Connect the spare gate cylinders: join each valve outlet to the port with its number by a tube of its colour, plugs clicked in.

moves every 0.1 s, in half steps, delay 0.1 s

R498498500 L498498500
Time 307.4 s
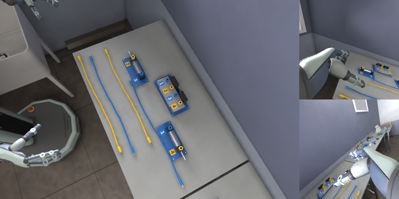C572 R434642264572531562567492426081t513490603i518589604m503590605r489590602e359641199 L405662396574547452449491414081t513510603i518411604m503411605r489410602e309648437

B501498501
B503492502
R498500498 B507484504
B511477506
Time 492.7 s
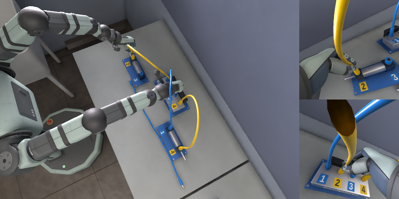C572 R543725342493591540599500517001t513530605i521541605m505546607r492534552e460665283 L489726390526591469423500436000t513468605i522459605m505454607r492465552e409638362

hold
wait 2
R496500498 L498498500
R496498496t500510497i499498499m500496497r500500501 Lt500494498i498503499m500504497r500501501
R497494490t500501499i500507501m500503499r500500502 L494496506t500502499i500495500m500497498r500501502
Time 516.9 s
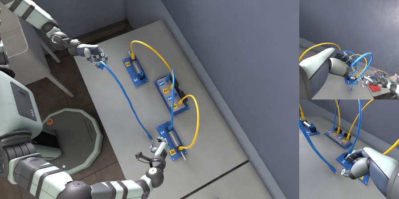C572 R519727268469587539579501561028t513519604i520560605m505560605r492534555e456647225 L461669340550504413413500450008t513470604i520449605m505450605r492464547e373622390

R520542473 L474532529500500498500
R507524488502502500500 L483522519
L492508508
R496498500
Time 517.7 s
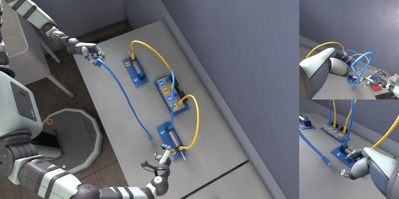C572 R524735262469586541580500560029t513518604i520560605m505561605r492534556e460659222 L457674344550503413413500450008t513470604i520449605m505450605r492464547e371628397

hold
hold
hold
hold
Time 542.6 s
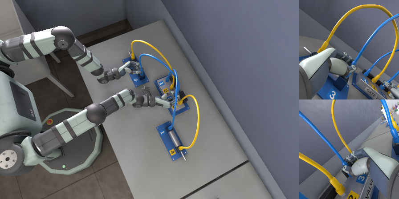C572 R547729331578505562563492422007t515529604i520550605m505549605r492536547e455687293 L500731365594498466467510406007t517469604i519448606m507450605r492464547e420671370

Le495516522
R498508498t499512496i498493498m500493497 L498506500t499486495i499508498m498507497
R498502498t501500500i500500501m500499500 L498500500500502502500t500501500i500501500m500501500e498502508
R498496498496500504500t500499500i500501500m500501500 L498496500i500499500m500499500e498498508
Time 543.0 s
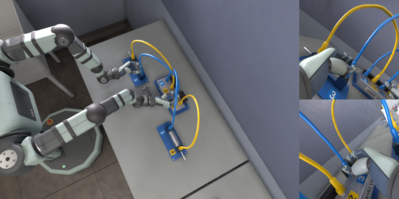C572 R547729331578505562563492422008t515529604i520551605m506549605r492536547e456686293 L500731365594499466466510406008t517469604i519448606m507450605r492464547e419673374

R498494500491500510500 L498496500502502504500
R498490500487498515500t499500499i500501499m500501499 L498492500506504508500t500500499i500499500m500499500
R498484500483496523500t499499500m500501500 L498486500511508517500i500499500m500499500
R498478500478494527500t499496500i500505500m500505500 L500480500513510523500t499504500i500495500m501495500
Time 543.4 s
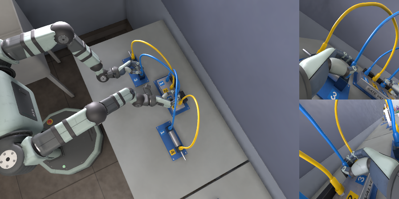C572 R548729331577517562564492424012t515527604i520552605m506551605r492536547e456681293 L500731365593505464464511408012t517472604i519446606m507448606r492464547e418671375

R498476500478494527500t499495500m500506500r500499504 L500478500514510527500t497508500i500493499m500493499r500501504
R500478500478496527500i500503500r500498505 L500478500516512529500t496508501i500496500m499494500r500502505
R502478500478496527500t499498500r500498506 L500478500516512529500t497505500i500499500m498497500r500502506
R502480500476496529500r500499505 L502480500516512527500r500501505
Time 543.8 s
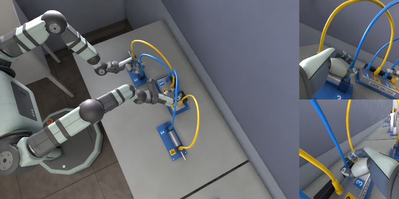C572 R548725331569541560568494427021t514522604i520556605m506556605r492534551e456667291 L500727365587527458454513412025t514479604i520441606m507442605r492466551e414660379

R502484500476496529500 L502482498516512527500t499500500
R502484502476492527500 L502488498517510525500
R500488502479486523500 L500492500513508523500
R502494498479484521500 L500496500511508519500
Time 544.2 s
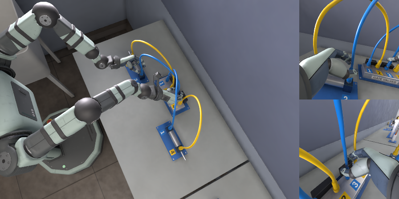C572 R548723332555564554572496431022t513522604i520556605m506557605r492534555e455660290 L500725365576548456444513418025t513479604i519442606m506442605r492466555e410650379

R502496498477480519500 L502496500511506517500
R502496500479478515500 L502496498511506519500
R502496500481474513500 L502494496511508521500
R502496498483472511500m499500500 L502494498513510523500
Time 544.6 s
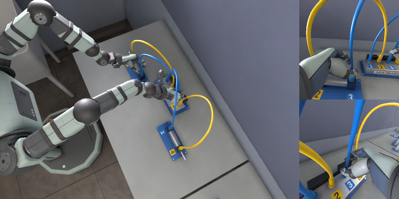C572 R548723332537579549582497443022t513522604i520556605m505557605r492534555e455658289 L501725365566562457438511422025t513479604i519442606m506442605r492466555e409646377

R502496498486470507500 L502496498516512527500
R502496498488468503500t499500501 L504496498516512529500
R502496500488466503500 L504498498516512529500
R502498498488466505500 L504496498516512527500
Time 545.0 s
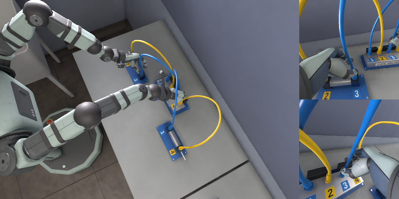C572 R548723331521586547593497464022t513522604i520556605m504556605r492534555e457657285 L501725365548578460430507429025t513479604i519442606m506442605r492466555e409642373

R500498500488466505500m501501501 L502496498518512529500
R500498500488468503500m501500500 L502496498515510525500
R500498500490470503500 L500496498511506517500
R498498500492480504500 L498498498505504510500
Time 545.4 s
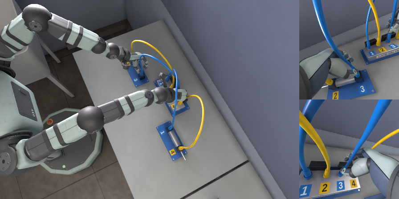C572 R549723332507590542599498488022t513522605i520556605m505557605r492534555e459658282 L502724365529590467424501435025t513479604i519442606m506442605r492466555e410640367

Rr500500501
R496496500500498500500
hold
hold
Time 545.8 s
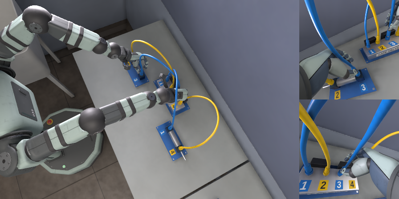C572 R549723332503591540600500494022t513522605i520556605m505556605r492533556e460660281 L502724365526591468423499436025t513479604i519442606m506442605r492466555e410640365

hold
hold
R496498500r500501500
hold
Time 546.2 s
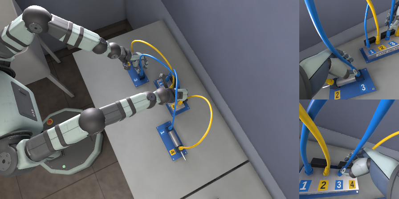C572 R549723331503591540600500494022t513522605i520556605m505556605r492533556e460660281 L502724365526591468423499436025t513479604i519442606m506442605r492466555e410640365

hold
hold
hold
Rr499500500
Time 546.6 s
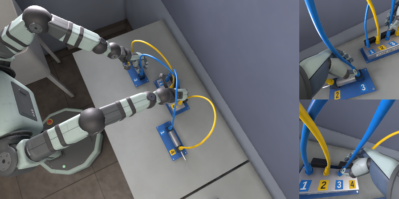C572 R548723332503591541600500494022t513522605i520556605m505556605r492534555e460660281 L502724365526591468423499436025t513479604i519442606m506442605r492466555e410640365

R494500500t500505499i500498500m500497500 L496498500502500500500t499497500i500505500m500504500
R492504498500498500500t500507499i500496500m500495500r500499500 L494500502t499495500i500506500m500505500
Li500506500m500505500
Rt500504500i500496500m500495500 Lt500496500i500507500m500505500
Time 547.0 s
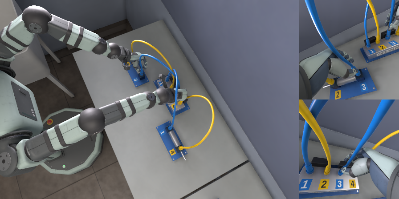C572 R548723331502591540600500495014t513527604i520554605m505553605r491534555e460660281 L501725365526591469423500436018t512476605i520446606m506445605r492466555e410640365

Rt500503500i500496500m500495500 Lt500496500i500507500m500505500
Rt500503500i500496500m500495500 Lt500496500i500507499m500505500
Rt500503500i500496500m500495500 Lt500495500i500507499m500505500
Rt500504500i499496500m500495500 Lt500495500m500505500
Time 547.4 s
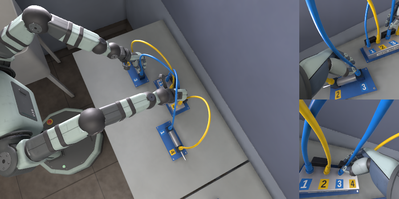C572 R548723331502591540600500495006t513530604i520549605m505548606r492533555e460660281 L501725365526591469423500436007t512472605i520454606m506451605r492466555e410640365

Ri499496500m500494499 Lt500495500i500505500m500506500
Rt500506500i500496500m500497499 Lt500494500i500506499m499506500
R496502500t500502499i500496500m499498499 Lt500496500m499508499
Ri500496500 Lt501491497m499506497
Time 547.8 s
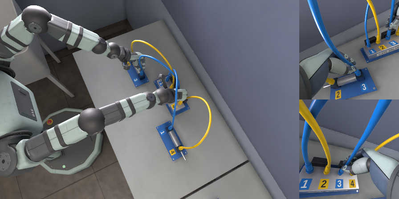C572 R548723331502591541600500495003t513530605i520545605m506548607r492533555e460659281 L501724365526591469423500436002t512471606i521457606m506454607r492466555e410640365

Rt500501499i500495499 Lt501486496i498506498m499509496r500500499
Ri500495499 Lr500500498
Rt501507498i499498499m500496498
Rt502518493i497494497m500491495r500501498
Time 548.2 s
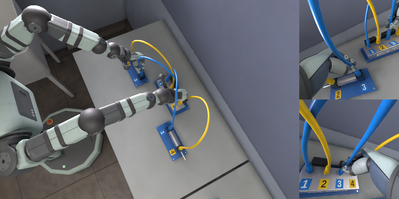C572 R548723331502591541600500495002t512529605i521541605m505547606r492533555e460660281 L501724365526591469423500436001t512470606i521459605m505455607r492466554e410640365

Rt503528487i496489494m499486492r500500497 L498504500r500499499
R496506498t504530486i496488494m499484492 L498506500
R496510498r500500498 L496510500
R496516498t504528487m498485492r500500498 L496516500
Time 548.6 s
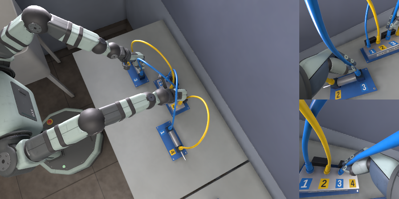C572 R548723331503591541600499495000t512530604i520540605m505546606r492533553e460660281 L501724365526591469423500436001t512470606i521459605m505455607r492466553e410640365

R496524498t503524490i496492496m500488493r500500498 L496522498
R496532498t502519494i497495498m500491496r500500498 L496530498
R494538500t501513497i498497499m499493497r500501498 L496536498500500502500
R494542502t500509498i500497499m499494498r500501500 L496540498
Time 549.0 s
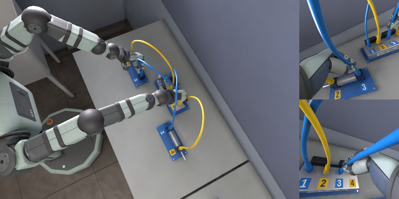C572 R548724331504591541600498495000t513532604i519541605m505547606r492534550e460661281 L501725365528591469423502436000t512470606i521460605m505455607r492465552e411641366

R496546502r500501501 L496542498
R496546502m500493497r500500502 L496542496500500506500t501486496
Lr500500499
Rt500510497m499492497 Lt500487496
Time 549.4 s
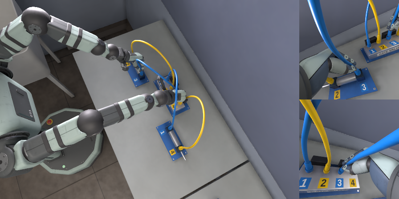C572 R547725331505591542600497495000t513532605i520541605m506548606r492534551e460662281 L501726365529591469424503435000t513469606i521459605m505454607r492465552e412642366

Rt500511496i498496498m499491496
Rt500512496i498495498
Rt501513496m500490496r500500499
Rt501514495i498494497
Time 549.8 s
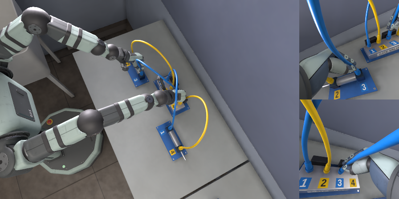C572 R547725331505591542600497495000t513533604i520541605m505549606r492534551e460662281 L501726365529591469424503435000t513469606i521459605m505454607r492465552e412642366

R498544502t501515494m499489495 L498542496
R500546504t501516494i497493497m499488495r500501499 L500544496
R500546504t501516493 L500546496
R498546504t501517493i497492497m499487494 L502538496r500500501
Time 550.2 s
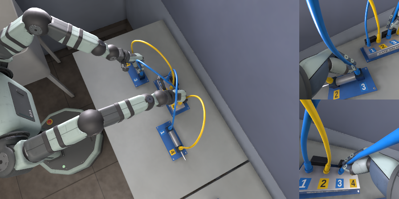C572 R548725331505591542600497495000t514533604i520541605m506549607r492535550e461663281 L501727365529591469424503436000t513469606i521459605m505454608r492465552e412643366

hold
R498534502m498487494 L496532498
R498516500t501519492i497491496r500500499 L498516498
R498500500t501520492i496491496m499486493 L498502500
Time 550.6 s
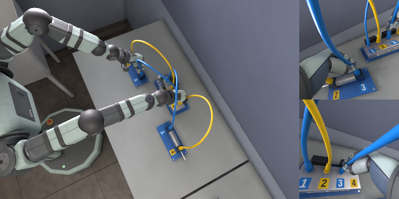C572 R548726331504591541600498495000t514533604i521541605m506549607r492535550e461663281 L501727365529591469424502436000t513469606i521459605m505454608r492465552e412643365

R498494500t501521491m499485493 L498494500t500487496i497505498
R498490500t501518493i496492497m498487494 L496492500t500488496
Rt500513496i498494498m497490495 L496494500
Rt499507498i500496499m498493497r500500501
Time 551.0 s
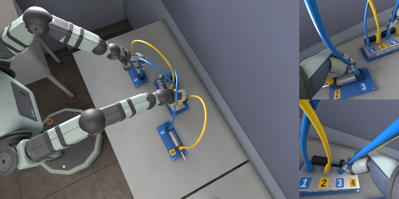C572 R548725331502592540600500495000t513533604i519541605m506548607r492535549e460661281 L501726365526591469423500436000t513469605i521458605m505455608r492465552e411641365

Rr500500502
hold
Rm500493496r500499502 L498496502
R496496500
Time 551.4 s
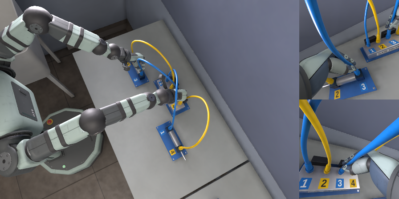C572 R548725331502591540600500495000t513532605i521541605m505547607r492535550e460660281 L501726365526591469423500436000t512469605i520458605m505455608r492465552e411640365

hold
Rt500509497r500500501
Rt500506498i499499499m499495497r500500501 Lt501491497i499503499m500505496
R494498500t499498500i500507501m500502498r500500503 L496498500t500500499i500494501m501497498r500501502
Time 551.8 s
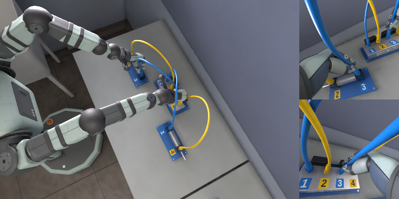C572 R548725331502591540600500495000t513532605i521541605m506547607r492534552e460660281 L501726365526591469423500436000t512469605i520458605m505455607r492465552e411640365

R494496496t499491500i500515501m500509498r500500503 L494496504t500508499i501485501m501489498r500501503
R495492488t500490500i501516500m500510498r500500503 L487492509t500509499i501483501m500488498
R494488472t500491500i500515499m500509499r500500502 L477488519t500509499i500485499m500490499
R489484457i499506499m500504500r500500502 L465486522t500505500i499494499
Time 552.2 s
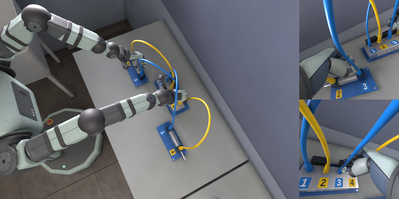C572 R547724330502591541600500495018t513524605i521554606m505556605r492534555e460658280 L500724367527591469423500436019t512476605i521445607m505445605r492466555e410639366

R478486459t500498500 L459488514t500502500i499499499m500499500
R466492470 L458494496
R451498475 L451498479t500499500
R438498468r500500499 L438500468
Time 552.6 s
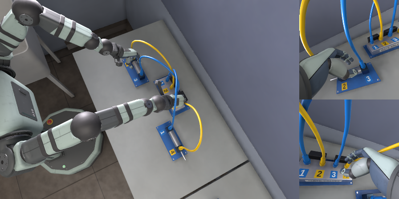C572 R542722323502591541600500495025t513521605i520558606m506559605r492534556e458649275 L492723368527591469424500436025t512480604i520442605m505442605r492466555e405634368

R426498464m499498500 L426500464
R422496461m499498500 L422500461
R422498463 L422500463
R424500463 L424500465
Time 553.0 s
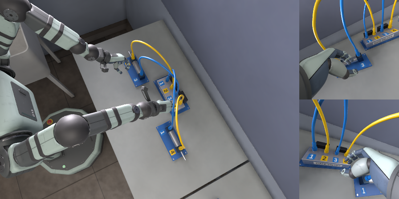C572 R527721315503591541600499495025t513520605i520558606m505557605r492534555e452637270 L476723360527591469424501436024t512479604i520442605m505442605r492466555e399627366

R447500475 L447500475
R475500488 L477500491
Rm500501500
hold
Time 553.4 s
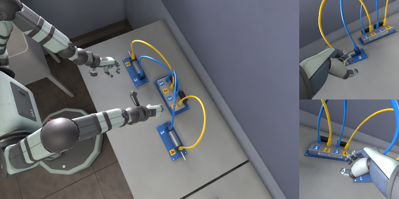C572 R517722311502591541600500495024t513520605i520558606m505557605r492534555e448630266 L467723356527591469424501435024t512479604i520442605m505442605r492466555e395623364

L498500500
hold
hold
L496498498
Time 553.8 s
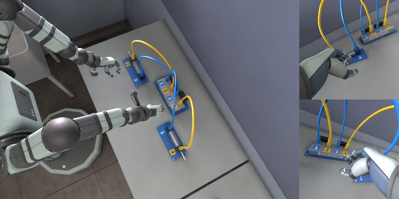C572 R518722311502591541600500495025t513520605i520558606m505558605r492534555e448630266 L467723357526591469424500436024t512479604i520442605m505442605r492466555e395623364

hold
hold
hold
R498498500
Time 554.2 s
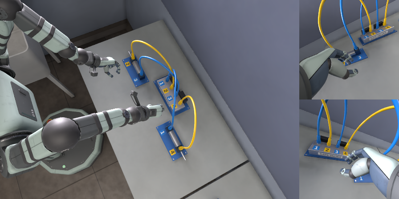C572 R518722311502591541600500495025t513520605i520558606m505558605r492534555e448630266 L467723356526591469424500436024t512479604i520442605m505442605r492466555e395622364

hold
hold
hold
hold
